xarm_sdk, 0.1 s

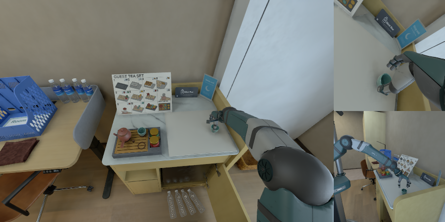R 492 535 73, 5 -4 -100, 58 82 0, 61, tips 15 8 125, 24 85 125, 7 85 125. Base. Head 60 45. Camera -19 244 695, 35 62 -70, 87 -50 0
arm.set_servo_cartesian([491.6, 535.3, 73.5, -179.8, 3.4, 144.7])
arm.set_gripper_position(543)
arm.move_thumb(15.3, 8.4, 124.6)
arm.move_index(23.9, 84.9, 125.3)
arm.move_middle(6.9, 84.7, 125.1)
base.move(0.0, 0.0, 0.0)
head.move(60.1, 44.6)

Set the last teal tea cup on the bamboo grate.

arm.set_servo_cartesian([509.6, 526.4, 72.2, -179.9, 3.9, 143.7])
arm.set_gripper_position(545)
arm.move_thumb(15.6, 8.4, 124.5)
arm.move_index(23.9, 85.1, 125.3)
arm.move_middle(6.8, 84.9, 125.2)
base.move(0.1, 0.0, 0.0)
head.move(60.0, 44.6)
